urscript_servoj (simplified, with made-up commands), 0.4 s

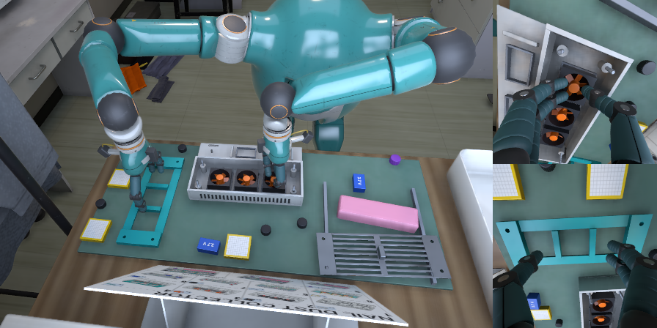R joints 110 97 -72 103 -77 90 32, 498 -385 860, -1 1 -100, -100 0 1, 97, tips 0 -58 145, 12 56 146, -12 56 147. L joints 147 30 -99 94 -64 72 105, 434 -90 851, 0 0 -100, 95 32 0, 19, tips 0 19 146, 12 -18 146, -12 -17 146. Torso joints 322. Base. Camera 966 -76 1519, -64 -10 -76, -11 99 -3
right: servoj([1.9133, 1.6888, -1.2552, 1.7899, -1.3474, 1.5720, 0.5611])
right: rq_move(58)
right: set_thumb([0.000, -0.058, 0.145])
right: set_index([0.012, 0.056, 0.146])
right: set_middle([-0.012, 0.056, 0.147])
left: servoj([2.5614, 0.5286, -1.7195, 1.6362, -1.1133, 1.2485, 1.8353])
left: rq_move(216)
left: set_thumb([0.000, 0.019, 0.146])
left: set_index([0.012, -0.018, 0.146])
left: set_middle([-0.012, -0.017, 0.146])
set_torso([0.322])
set_base([0.000, 0.000, 0.0000])

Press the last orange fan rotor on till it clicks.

right: rq_move(57)
right: set_index([0.012, 0.057, 0.146])
right: set_middle([-0.012, 0.056, 0.146])
left: servoj([2.5707, 0.5303, -1.7119, 1.6407, -1.1052, 1.2564, 1.8401])
left: rq_move(211)
left: set_thumb([0.000, 0.020, 0.146])
left: set_index([0.012, -0.019, 0.147])
left: set_middle([-0.012, -0.019, 0.147])
set_base([0.000, 0.000, 0.0001])
